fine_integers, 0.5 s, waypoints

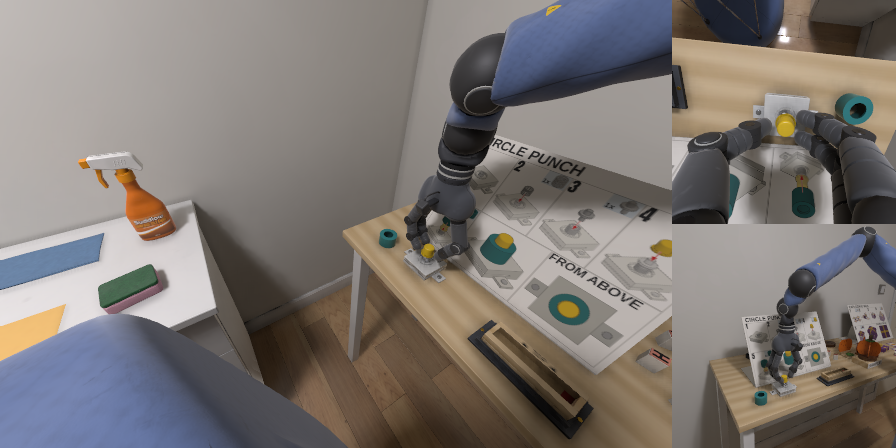R 540 235 887, 0 0 -100, 14 99 0, 30, tips 0 -27 176, 15 25 178, -15 25 178. Base. Camera 111 64 1286, 50 59 -63, 76 -65 0
53981,23471,88736,2275,31285,-19,3020,0,-2736,17639,1517,2527,17810,-1517,2540,17786,0,0,0

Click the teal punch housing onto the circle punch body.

53970,23932,91726,2275,31287,-28,4267,0,-3577,17636,1517,3410,17815,-1517,3397,17790,2,2,-3
